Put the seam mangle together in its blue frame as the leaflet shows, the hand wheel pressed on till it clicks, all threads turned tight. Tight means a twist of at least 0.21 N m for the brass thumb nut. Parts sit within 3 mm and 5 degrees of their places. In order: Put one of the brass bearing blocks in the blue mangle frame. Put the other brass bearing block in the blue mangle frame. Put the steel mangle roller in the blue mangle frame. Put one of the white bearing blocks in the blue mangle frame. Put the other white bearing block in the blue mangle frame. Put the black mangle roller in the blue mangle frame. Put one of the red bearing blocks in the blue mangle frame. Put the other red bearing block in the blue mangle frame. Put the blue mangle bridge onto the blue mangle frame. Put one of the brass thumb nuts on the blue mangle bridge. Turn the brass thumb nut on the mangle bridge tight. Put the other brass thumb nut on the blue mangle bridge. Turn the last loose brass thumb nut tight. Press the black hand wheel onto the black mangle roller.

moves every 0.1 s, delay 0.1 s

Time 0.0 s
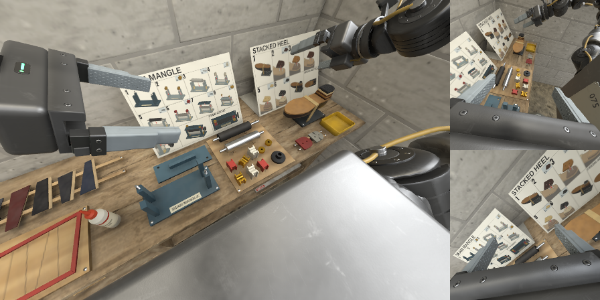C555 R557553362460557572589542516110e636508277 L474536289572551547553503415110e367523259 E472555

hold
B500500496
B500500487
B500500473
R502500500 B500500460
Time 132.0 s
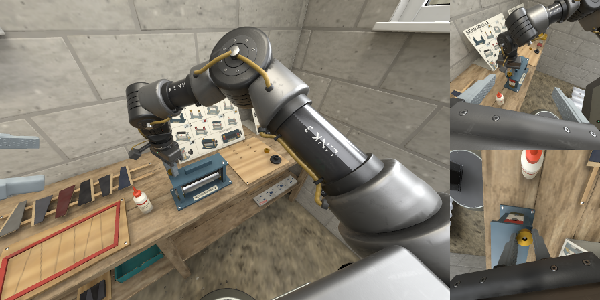C540 R448609339500600500426500567027e506518317 L425543288560551562570503429110e345524195 E483540

R499500500500561500500
R499500500500561500500
R499500500500561500500e500511505
R499500501500560500500e500505502
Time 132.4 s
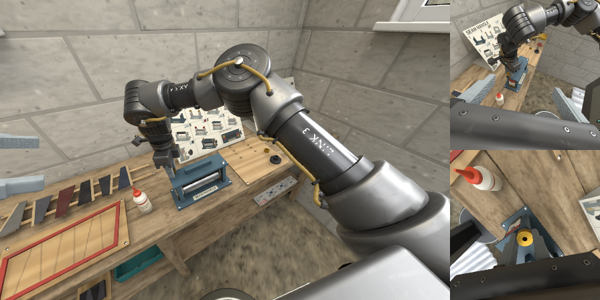C540 R448609338500600500498500600027e506524320 L425543288560551562570503429110e345524195 E483540

R499500501500560500500e500501500
R499500501500561500500e500499499
R499500501500561500500e500498499
R499500501500561500500e500500500
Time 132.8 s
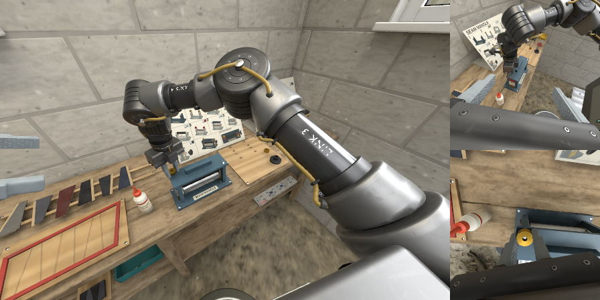C540 R448609338500600500578500563027e506525321 L425543288560551562570503429110e345524196 E483540

R500500502500560500500e499501500
R500500502500561500500e500500500
R500500502500561500500e499499499
R500500502500562500500e500500500
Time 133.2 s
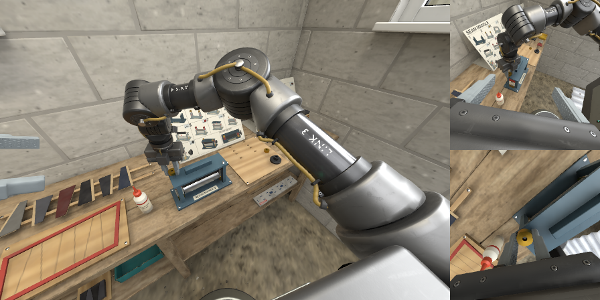C540 R448609338500600500599500488027e506525321 L425543288560551562570503429110e345524196 E483540

R500500502500561500500e500500500
R500500502500561500500e500498499
R501500502500561500500
R501500502500561500500e501501501
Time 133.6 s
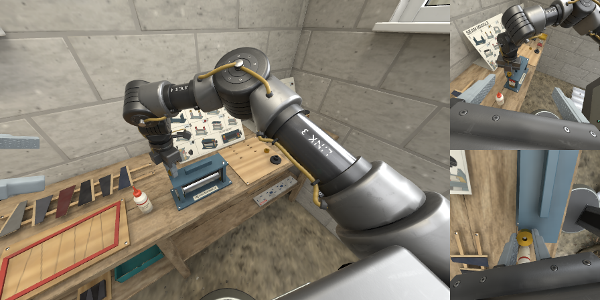C540 R448609338500600500560500420027e506525321 L425543288560551562570503429110e345524196 E483540

R501500501500561500500e500499500
R501500501500561500500e500497499
R501500501500561500500e500500500
R501500501500560500500e500498499
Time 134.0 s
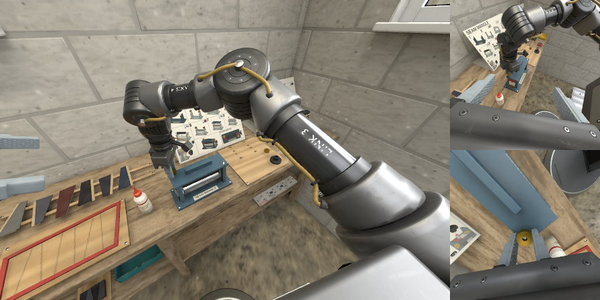C540 R448609338500600500483500401027e507525321 L425543288560551562570503429110e345524195 E483540

R501500501500561500500
R501500500500556500500e500502501
R501500500500536500500
R501500500500515500500
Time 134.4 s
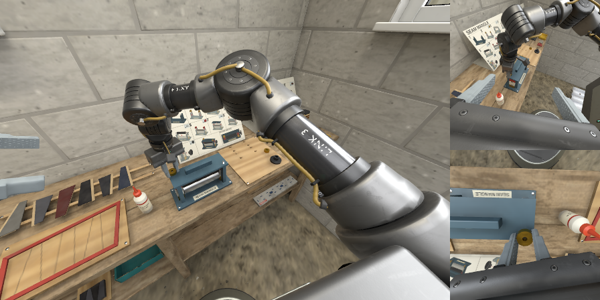C540 R448609338500600500426500433027e507526321 L425543288560551562570503429110e345524195 E483540

hold
hold
R501500500500500500510
hold
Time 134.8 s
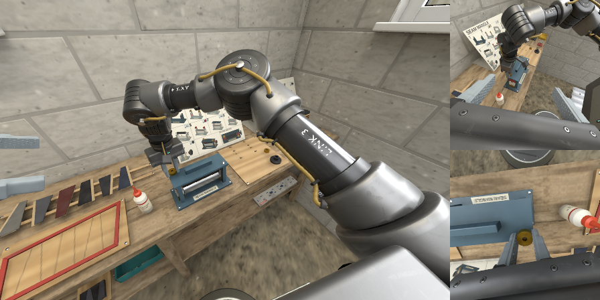C540 R448609339500600500422500437027e507526321 L425543288560551562570503429110e345524195 E483540

hold
hold
R500500500500495500500
R500500500500475500500
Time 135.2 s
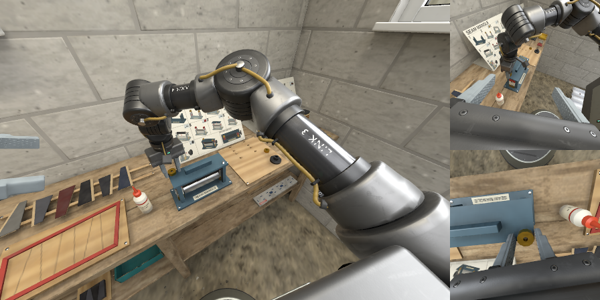C540 R448609339500600500422500437037e507526321 L425543288560551562570503429110e345524195 E483540

R500500500500455500500e499487493
R500500499500443500500
R500499499500440500500
R500499500500439500500
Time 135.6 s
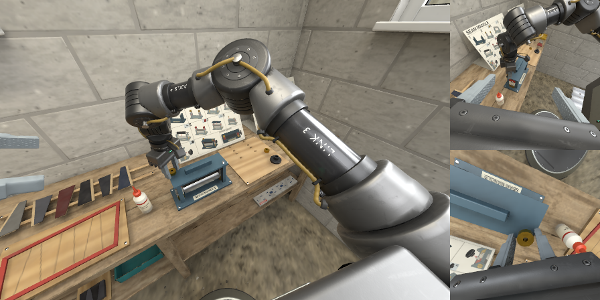C540 R448609338500600500469500405037e506522319 L425543288560551562570503429110e345524195 E483540

R501500501500439500500
R501500501500439500500e499493496
R500500499500439500500e500498499
R500499499500440500500e500500500
